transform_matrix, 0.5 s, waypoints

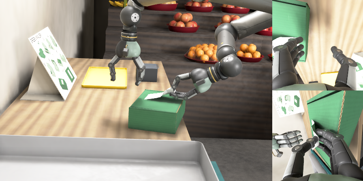R 517 72 894, 86 7 -50, -50 -4 -87, 0, tips 0 -7 144, 23 4 145, 0 7 147, -23 2 145. L 693 128 937, 4 1 -100, 99 15 4, 79, tips 0 49 145, 23 -48 147, 0 -48 147, -23 -48 147. Base. Camera 196 1544 1309, 29 -92 -27, -95 -32 4
right matrix: 0.080 -0.496 0.865 0.517 -0.997 -0.036 0.072 0.072 -0.005 -0.868 -0.497 0.894; gripper: 0.000; thumb: 0.000 -0.007 0.144; index: 0.023 0.004 0.145; middle: 0.000 0.007 0.147; ring: -0.023 0.002 0.145
left matrix: -0.151 0.988 0.041 0.693 0.989 0.151 0.006 0.128 0.000 0.041 -0.999 0.937; gripper: 0.079; thumb: 0.000 0.049 0.145; index: 0.023 -0.048 0.147; middle: 0.000 -0.048 0.147; ring: -0.023 -0.048 0.147
base: 0.000 0.000 0.000

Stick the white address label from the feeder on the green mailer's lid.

right matrix: 0.080 -0.497 0.864 0.517 -0.997 -0.038 0.071 0.073 -0.002 -0.867 -0.498 0.893; thumb: 0.000 -0.002 0.142; middle: 0.000 -0.002 0.144
left matrix: -0.082 0.995 0.055 0.654 0.997 0.082 0.005 0.090 0.000 0.055 -0.998 0.914; gripper: 0.099; thumb: 0.000 0.059 0.145; index: 0.023 -0.058 0.147; middle: 0.000 -0.057 0.147; ring: -0.023 -0.058 0.147
